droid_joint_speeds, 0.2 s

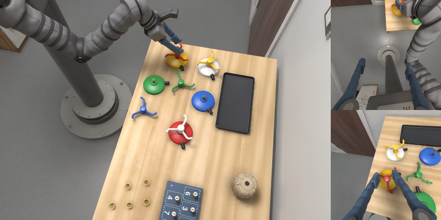R joints 23 -10 -4 114 129 129 126, 596 -151 94, 56 10 -82, 18 -98 0, 38. L joints 114 18 -83 115 -100 113 -140, 340 -4 327, 0 0 -100, -37 -93 0, 124. Camera 619 -812 874, -6 43 -90, 100 7 -3

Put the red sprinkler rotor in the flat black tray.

[0.00, 0.02, -0.03, 0.00, 0.02, 0.00, 0.03, 0.69, 0.00, 0.00, 0.00, 0.00, 0.00, 0.00, 0.00, 0.00]
